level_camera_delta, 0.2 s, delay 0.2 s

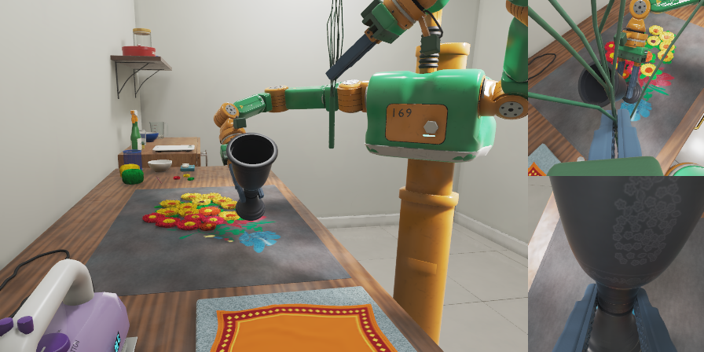R -29 232 861, 30 78 -55, -94 16 -30, 33. L 132 -41 725, -62 64 45, 59 0 81, 3. Camera 355, 0 21 98, 100 -1 0

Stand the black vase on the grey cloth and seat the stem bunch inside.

R549515452474479494490 L500500500500500500497
